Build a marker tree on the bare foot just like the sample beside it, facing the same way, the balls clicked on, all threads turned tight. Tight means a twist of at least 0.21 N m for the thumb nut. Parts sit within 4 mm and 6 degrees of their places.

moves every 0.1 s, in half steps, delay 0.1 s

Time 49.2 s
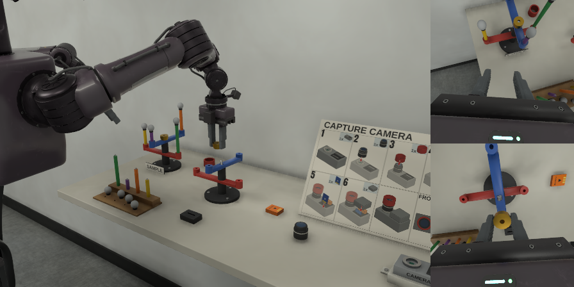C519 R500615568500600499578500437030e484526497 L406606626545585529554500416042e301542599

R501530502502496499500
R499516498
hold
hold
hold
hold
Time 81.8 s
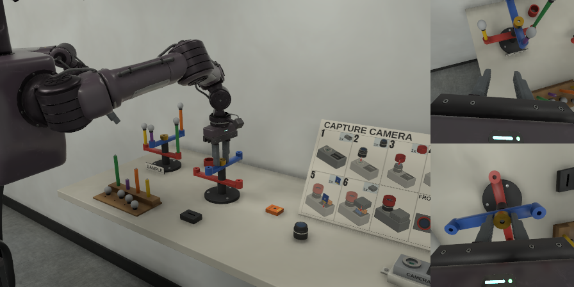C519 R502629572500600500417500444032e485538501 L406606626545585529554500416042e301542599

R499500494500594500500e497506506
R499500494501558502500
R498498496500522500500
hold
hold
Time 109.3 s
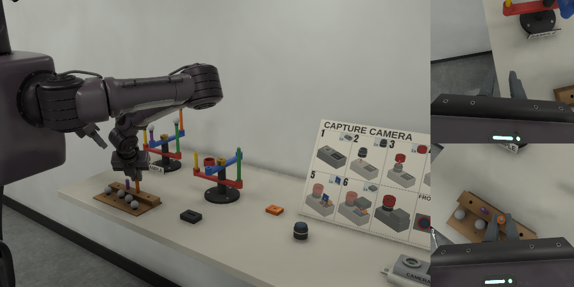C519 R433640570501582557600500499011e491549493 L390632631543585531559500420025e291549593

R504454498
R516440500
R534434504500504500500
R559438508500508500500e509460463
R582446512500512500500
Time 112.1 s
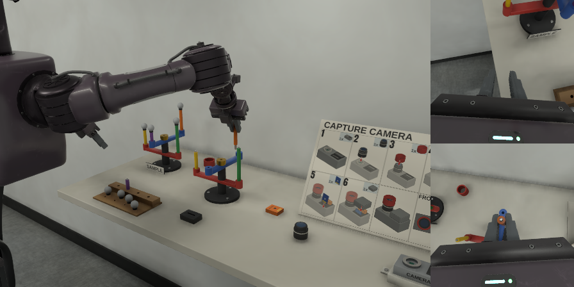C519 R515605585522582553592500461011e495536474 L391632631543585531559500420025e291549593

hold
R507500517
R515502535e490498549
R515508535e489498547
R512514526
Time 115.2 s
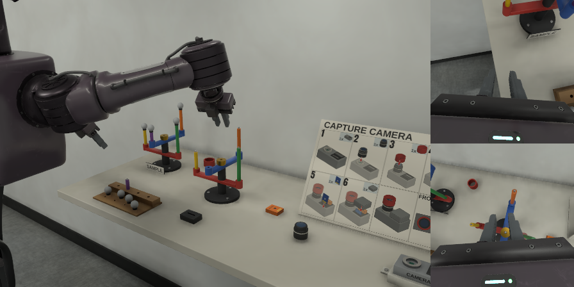C519 R499599578520582554594500466021e495533467 L390632631543585531559500420025e291549593

R404540491498488501500
R406540490500488500500
R407538492500488500500
R406540490500488500500
R406540490501488502500e494504542
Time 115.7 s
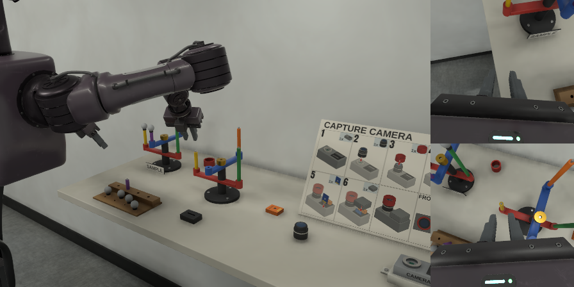C519 R476609577514582556597499476021e495535471 L390632631543585531559500420025e291549593

R406540490501488502500e492508548
R407538492500488500500e490514553
R406540490500488500500e486514558
R406540490500488500500
R407540492500488500500
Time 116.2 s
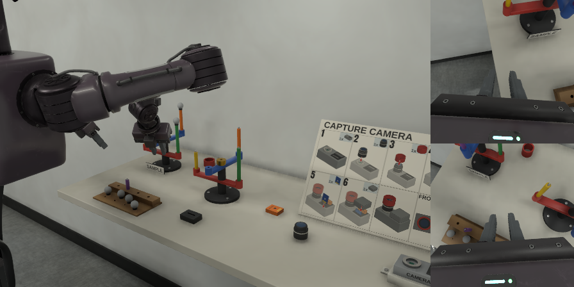C519 R447622575507582557599500488021e492539488 L390632631543585531559500420025e291549593

R408538491501488502500
R419538490501490502500
R435536490500492500500
R458530494500494500500
R475522496
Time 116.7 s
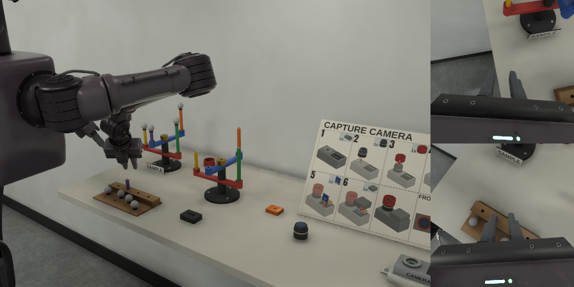C519 R425633574502582557600500498021e486546502 L390632631543585531559500420025e291549593

R489512497
hold
hold
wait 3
R503498496
hold
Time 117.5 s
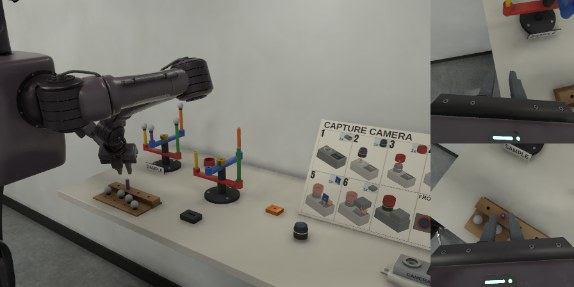C519 R423635574501582557600500498021e485547504 L390632631543585531559500420025e291549593

hold
hold
R501520502
R500540509500498500500
R500548512
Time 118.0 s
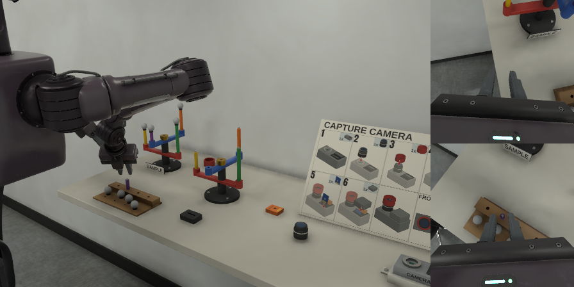C519 R423639574501582557600500498021e485550504 L390632631543585531559500420025e291549593

R500548512e489524513
R500542509e489518513
R500530504
R500514500
R501504497
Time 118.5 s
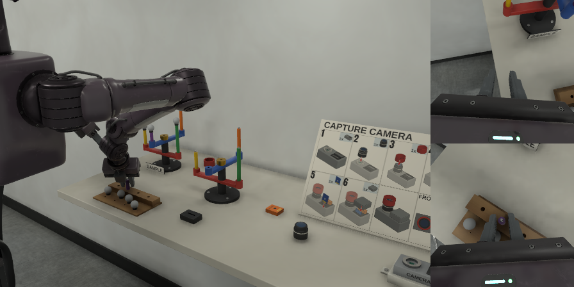C519 R423650577501582557600500499021e483555507 L390632631543585531559500420025e291549593

hold
R501498497500500500479
hold
hold
hold
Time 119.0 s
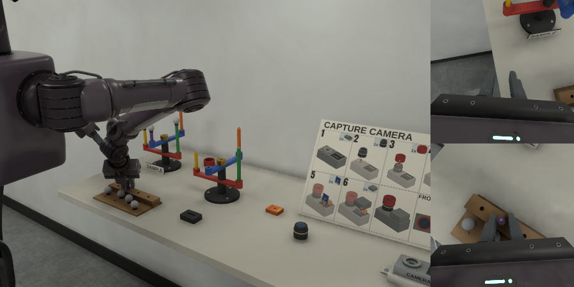C519 R423650577501582557600500499012e483555507 L390632631543585531559500420025e291549593

hold
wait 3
R501478497
R501458497
R509454495500504500500
R520458491500506500500
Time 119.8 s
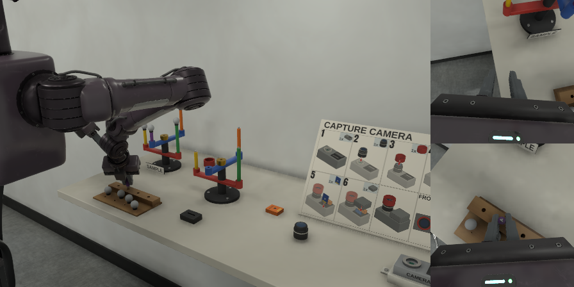C519 R423644577501582557600500499011e484551505 L390632631543585531559500420025e291549593

R547458481500514500500
R575454470500522500500
R589454467500524500500e533468439
R593456465500526500500e528468434
R594458464500528500500e525476434
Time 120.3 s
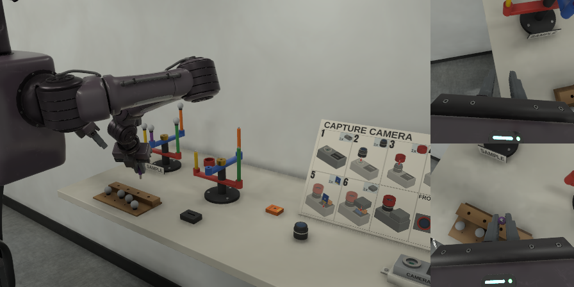C519 R441632571510582556598500482011e492543490 L391632631543585531559500419025e291549593

R594458464499528498500e521478429
R596460463499528498500e516478430
R596462463500528500500
R596464463500528500500
R595464466500528500500
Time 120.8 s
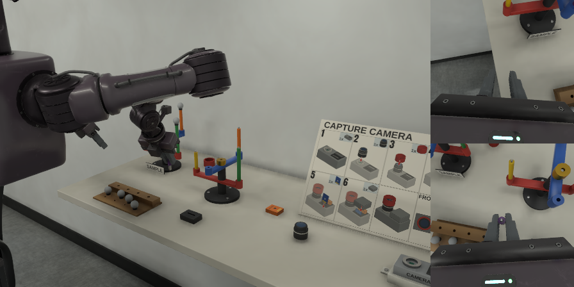C519 R467621561525582551590500456011e496539469 L390632631543585531559500420025e291549593

R588468470499524498500
R577474474499522498500
R558484484500516500500e498494480
R536496491500510500500
R517500498
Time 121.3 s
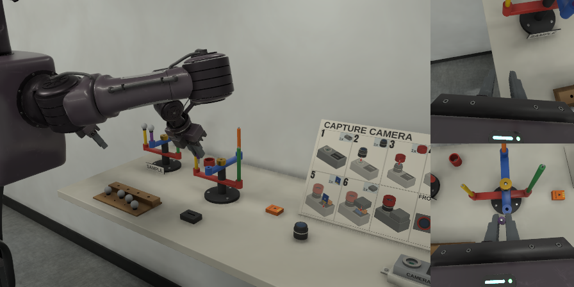C519 R488615555534582545579500439011e496538459 L391632631543585531559500420025e291549593

R505500497
hold
hold
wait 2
R497498499
hold
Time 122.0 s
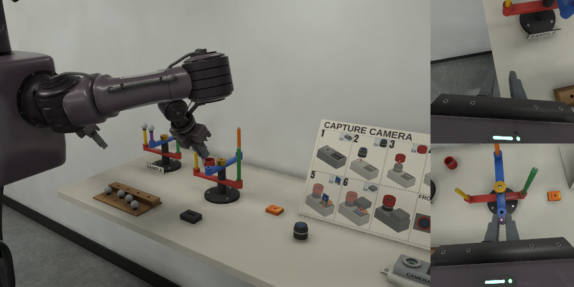C519 R489615555535582545579500438011e496538459 L390632631543585531559500420025e291549593

hold
R498500496
hold
hold
R509500513
R522502527
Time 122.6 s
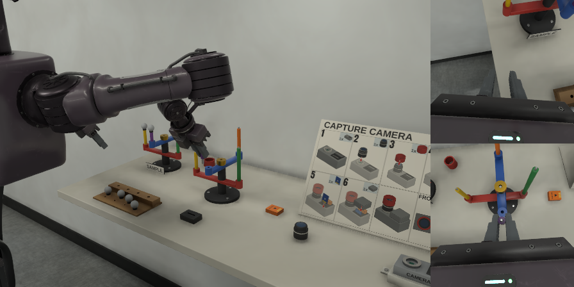C519 R489615555535582545579500438011e496538459 L390632631543585531559500420025e291549593

R518510524
R510516515
R505518504
R502516499
R498516496
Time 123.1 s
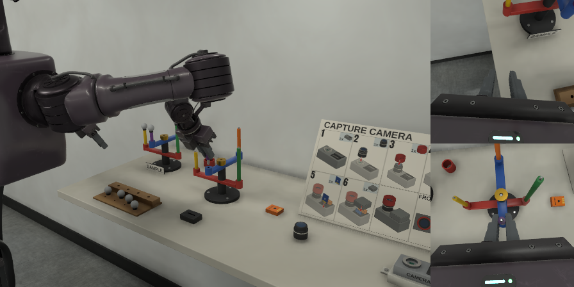C519 R493619560535582545579500438011e496539463 L391632631543585531559500420025e291549593

R498520496
R499522498
R498524496
R498514496
hold
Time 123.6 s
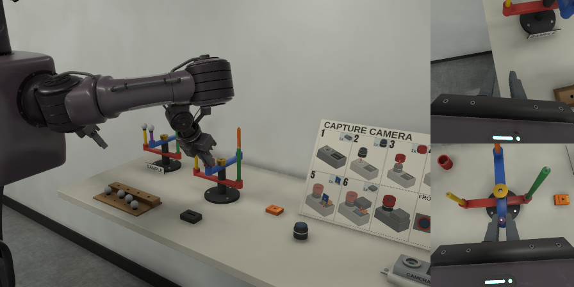C519 R493625560535582545579500438011e497542463 L391632631543585531559500420025e291549593

hold
R500502496500500500514
hold
hold
hold
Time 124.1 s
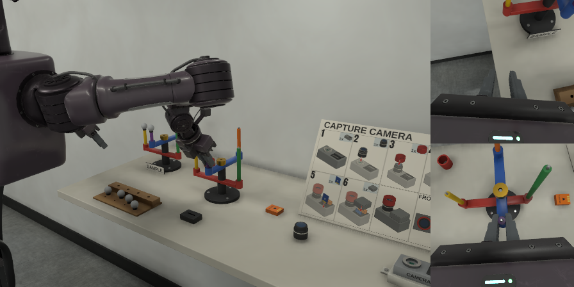C519 R493625560535582545579500438019e497542463 L390632631543585531559500420025e291549593

hold
hold
R494488494
R486470483
R472450470500498500500e497480479
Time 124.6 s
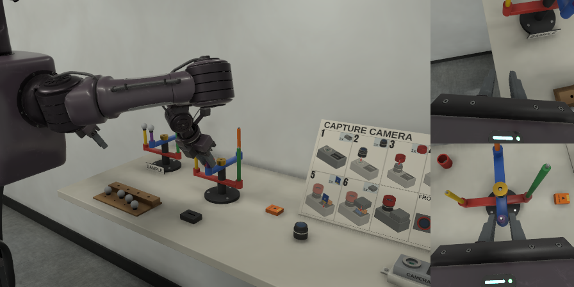C519 R492622558535582545579500438025e497541462 L391632631543585531559500420025e291549593

R459432459500494500500e495472466
R445430453498486501506
R433444452498478501500
R428466460498470501500
R432492471496464502500
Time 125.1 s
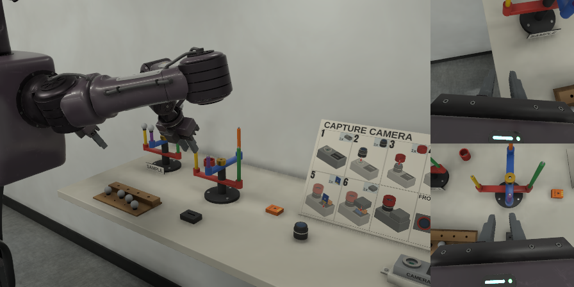C519 R476607547527582550588500452025e495537450 L390632631543585531559500420025e291549593

R437514484496462502500
R441530492496464502500
R444538494496464502500
R448544497498462501500
R449546498498462501500e503514505
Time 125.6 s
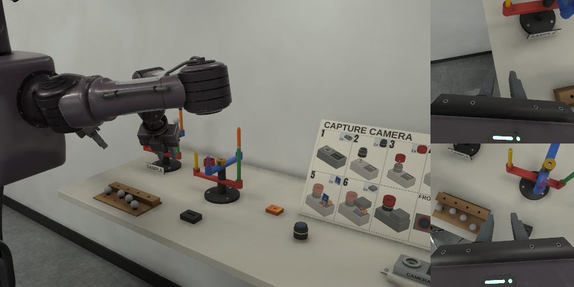C519 R460616545508584553599500486031e495542447 L391632631543585531559500420025e291549593

R449548498498464501500e504510516
R450548500498464501500
R452548499497462499500
R451548497497462499500
R448550497498462501500
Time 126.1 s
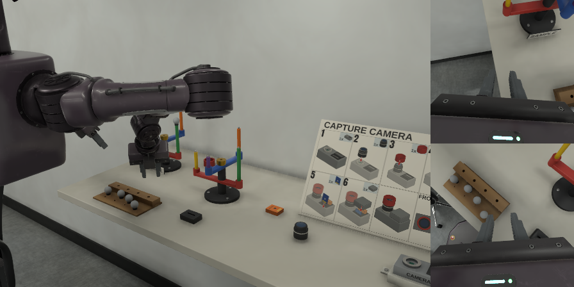C519 R446629546489586550598500522031e496545453 L390632631543585531559500420025e291548593

R451550497498464501500
R460546497499468498500
R466542496499474498500
R476534497500484500500e501508531
R487522498500490500500e502506520
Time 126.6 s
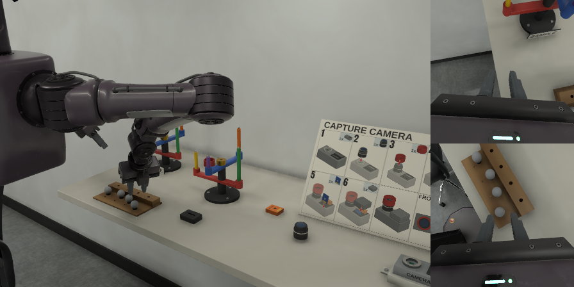C519 R436641546477587544589500547031e497550462 L390632631543585531559500420025e291548593

R494508497e502506508
Re500500504
hold
hold
R498514501
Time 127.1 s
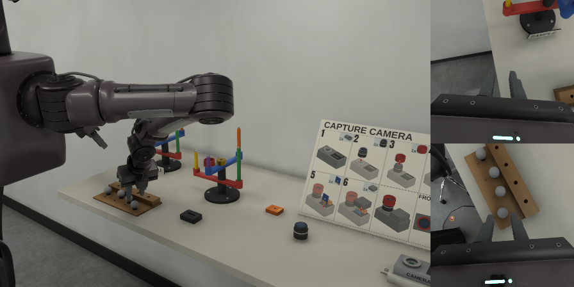C519 R435643546476587544587500549031e497550464 L390632631543585531559500420025e291549593

R497530506
R495538507
R495538507
R496530505
R497520504
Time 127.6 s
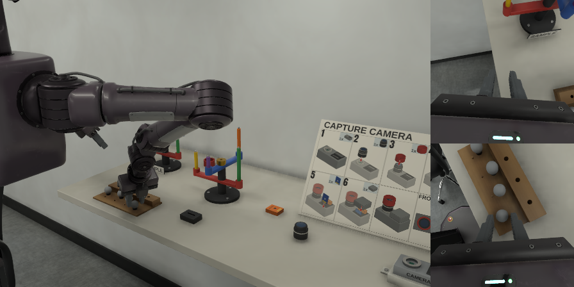C519 R434652548476587543587500549031e497554469 L390632631543585531559500420025e291549593

R498510501
hold
hold
R499500498500500500469
hold
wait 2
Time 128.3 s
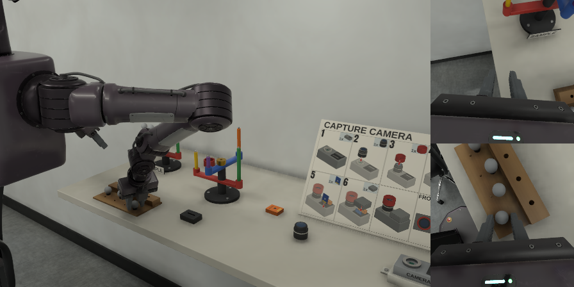C519 R433654548476587544587500549027e497556471 L390632631543585531559500420025e291549593

hold
hold
R501484497
R505466502500502500500
R522452515500510500500
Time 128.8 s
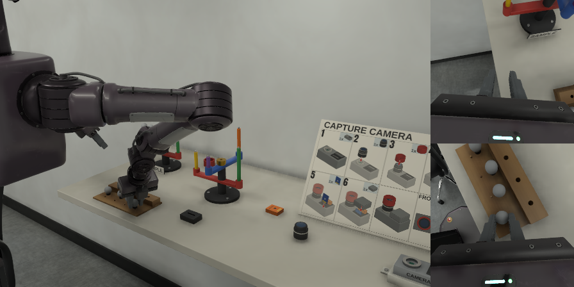C519 R434651549476587544587500548023e497555470 L390632631543585531559500420025e291549593

R540448528500518500500
R556442540500524500500e501466497
R566440546500526500500e499466498
R570442548500528500500e498470505
R571444550500530500500e498474505
